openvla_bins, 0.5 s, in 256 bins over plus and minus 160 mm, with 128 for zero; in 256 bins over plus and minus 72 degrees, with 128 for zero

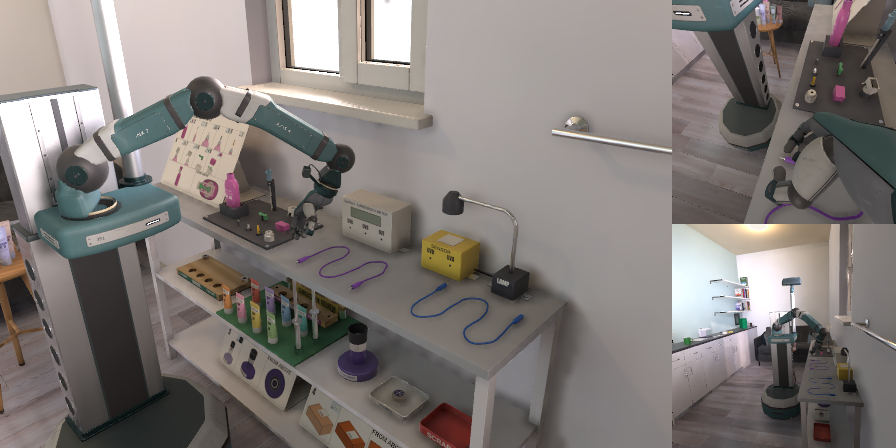R -92 43 1404, -15 95 -26, -53 15 84, 14, tips 17 27 106, 17 68 108, 6 44 74. Base. Camera 674, -3 -92 -40

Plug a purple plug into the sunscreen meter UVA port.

142 147 138 153 79 137 36 128 128 128 128 128 128 128 128 128 128 128 128
